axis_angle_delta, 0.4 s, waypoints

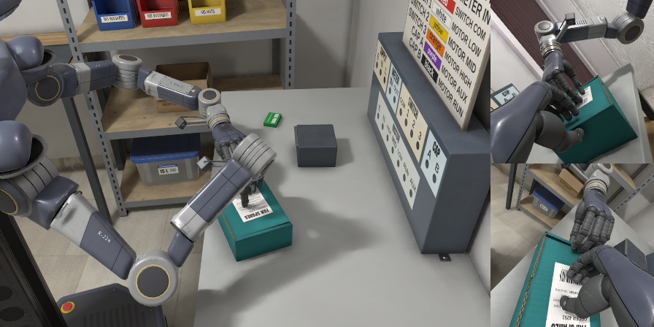R 517 -145 885, -4 2 -100, 22 97 1, 29, tips 13 23 125, 21 68 126, 4 66 125, -12 69 122, -27 71 109. L 519 -42 878, 5 -61 -79, -6 79 -62, 20, tips 15 -29 125, 21 -64 125, 4 -64 125, -13 -65 122, -27 -67 109. Base. Camera 310 -941 1614, 21 77 -61, 95 -29 -4

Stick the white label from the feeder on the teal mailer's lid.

right position: -0.1 2.7 -0.8; rotation: -0.37 0.84 0.40 0.9; gripper: 3.0; thumb: 0.2 0.6 -0.1; index: 0.0 0.0 0.0; middle: 0.0 1.4 0.4; little: 0.0 0.1 0.0
left position: 0.1 0.0 -0.1; rotation: -0.81 0.57 -0.12 0.1; gripper: 2.0; thumb: 0.0 -0.1 0.0; index: 0.0 0.1 0.0; middle: 0.0 0.0 -0.1; ring: 0.0 0.0 0.0; little: 0.0 0.0 0.0
base: 0.0 0.0 0.0
